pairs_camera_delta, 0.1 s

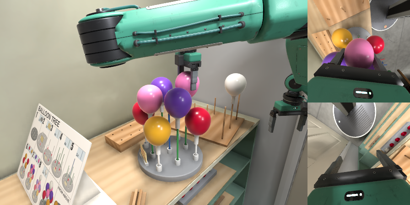R 556 110 817, 5 92 39, -100 5 1, 110. L 127 -72 747, 4 93 38, 37 34 -87, 82. Base. Camera 569, -5 -92 -39

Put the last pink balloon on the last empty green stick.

R: position x=+0 y=+0 z=+0 | L: position x=+0 y=+5 z=+1 rotation rx=-0.3 ry=-0.1 rz=+0.3 grip=-1 | base forward=+0 left=+0 turn_left=+0.0
